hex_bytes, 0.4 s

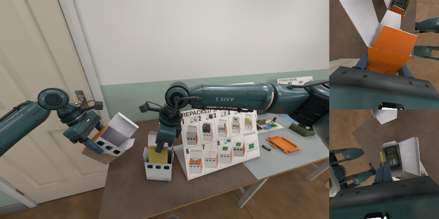R -20 317 263, -27 96 -4, 7 6 100, 0. L -237 328 299, 40 92 3, 5 1 -100, 65. Base. Camera 514, 0 51 86, 100 0 0

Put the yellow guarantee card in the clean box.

77E7EE9E777F8067DDFFF8008008008008008006F9800800800
